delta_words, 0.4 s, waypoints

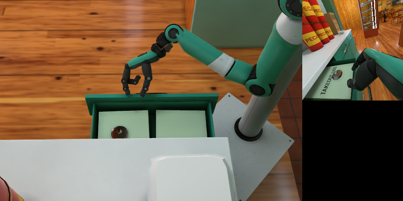R -48 1145 741, -9 67 -74, -99 1 13, 20, tips 22 30 154, 23 86 155, 9 54 93. Camera 1295, 1 85 52, 100 -1 0

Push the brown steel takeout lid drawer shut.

R right 26 down 58 away 50 ccw 8 tipleft 1 open 1t500499500i500500500m500500499
